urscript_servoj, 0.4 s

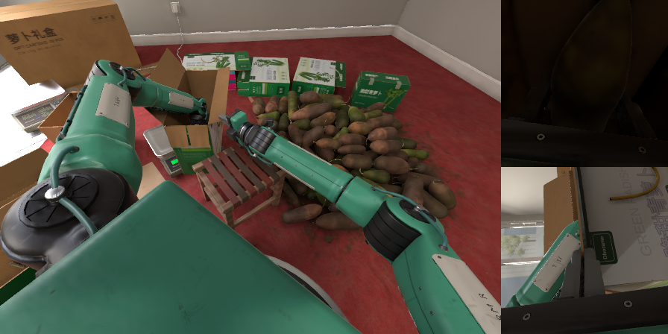R joints 67 -22 -91 60 -149 5 117, 506 483 405, 18 97 -14, 14 -17 -98, 2. L joints 85 63 -132 59 -53 68 21, 488 637 157, -25 -22 -94, 64 -77 1, 70. Torso joints 50. Camera 109 47 839, 50 40 -77, 62 -78 0
servoj([1.1667, -0.3815, -1.5924, 1.0436, -2.6014, 0.0871, 2.0452]) # right
rq_move(251) # right
servoj([1.4859, 1.0972, -2.3107, 1.0228, -0.9336, 1.1880, 0.3673]) # left
rq_move(92) # left
set_torso([0.050])

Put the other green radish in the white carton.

servoj([1.1631, -0.3818, -1.5888, 1.0419, -2.6023, 0.0824, 2.0451]) # right
rq_move(255) # right
servoj([1.4885, 1.0984, -2.3110, 1.0243, -0.9354, 1.1880, 0.3687]) # left
rq_move(53) # left
